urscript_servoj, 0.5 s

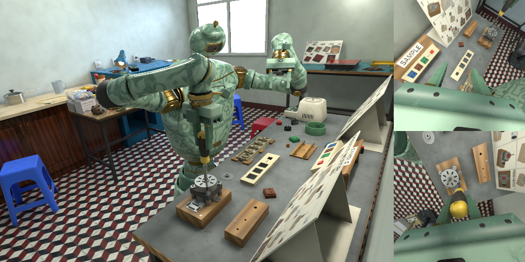R joints 146 64 -115 103 -115 126 -100, 468 -370 264, 1 -2 -100, 100 4 0, 32. L joints 86 31 -28 127 137 -131 -108, 436 92 326, 33 -58 -75, -87 -49 0, 56. Torso joints 232. Base. Camera 954 -807 581, -70 60 -39, 67 73 -8
servoj([2.5535, 1.1199, -2.0104, 1.7923, -1.9993, 2.1925, -1.7519]) # right
rq_move(180) # right
servoj([1.4964, 0.5361, -0.4906, 2.2184, 2.3853, -2.2928, -1.8769]) # left
rq_move(126) # left
set_torso([0.232])
set_base([0.000, 0.000, 0.0000])

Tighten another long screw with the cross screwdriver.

servoj([2.5397, 1.1230, -2.0091, 1.7955, -1.9986, 2.1773, -1.7513]) # right
rq_move(203) # right
